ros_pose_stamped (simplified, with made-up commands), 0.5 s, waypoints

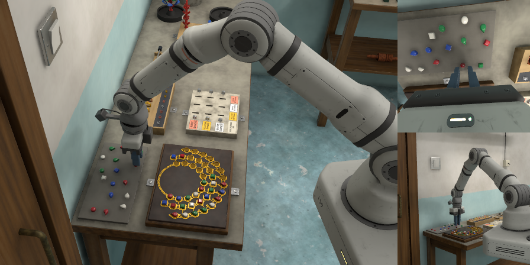R 598 -303 39, -1 0 -100, -27 -96 0, 19. Base. Camera 597 565 995, -14 -70 -70, -99 16 3
pose: {position: {x: 0.5981, y: -0.3031, z: 0.0385}, orientation: {x: 0.991, y: -0.135, z: -0.003, w: 0.002}}
gripper: {position: 0.0190}
base: {forward: 0.0000, left: 0.0000, turn_left: 0.000}

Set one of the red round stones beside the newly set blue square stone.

pose: {position: {x: 0.6043, y: -0.3029, z: 0.0328}, orientation: {x: 0.991, y: -0.135, z: -0.001, w: 0.001}}
base: {forward: 0.0001, left: 0.0000, turn_left: 0.000}
